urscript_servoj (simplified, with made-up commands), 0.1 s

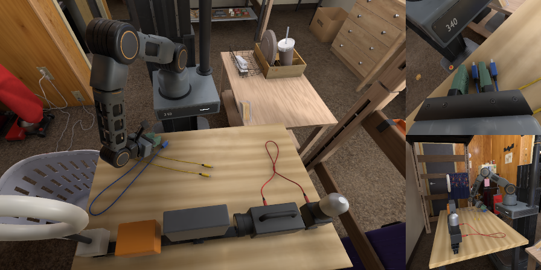R joints 32 48 108 10 82 5, 308 -113 36, -62 59 -52, 69 72 0, 24. Torso joints 419. Base. Camera 785 2 667, -59 11 -80, 18 98 0
servoj([0.5507, 0.8388, 1.8811, 0.1812, 1.4399, 0.0872])
rq_move(191)
set_torso([0.419])
set_base([0.000, 0.000, 0.0000])

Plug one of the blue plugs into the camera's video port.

servoj([0.5508, 0.8665, 1.8714, 0.1816, 1.4213, 0.0843])
set_base([0.000, 0.000, 0.0002])
